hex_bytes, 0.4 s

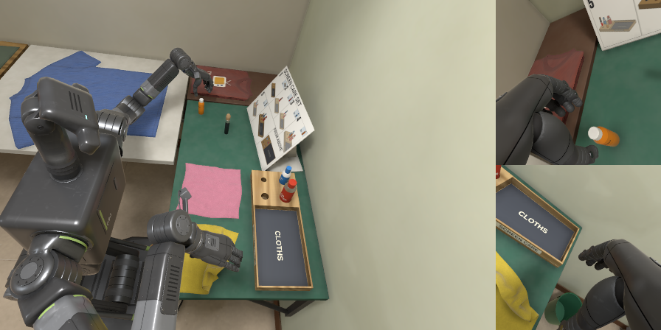R 26 747 270, 0 100 0, 100 0 3, 96, tips 15 -12 123, 21 106 124, 4 106 125, -13 107 122, -28 104 102. L -89 861 1112, 0 100 0, -78 0 -62, 58, tips 15 -11 125, 21 -83 125, 4 -83 125, -12 -83 122, -28 -85 109. Base. Camera 1002, 12 78 62, 99 -15 0

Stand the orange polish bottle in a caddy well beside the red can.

8008008008008008000008008008008008008008008008008008008008008008007DB7F98DB80080080065A800800800800800800800800800800800800800800800800800800
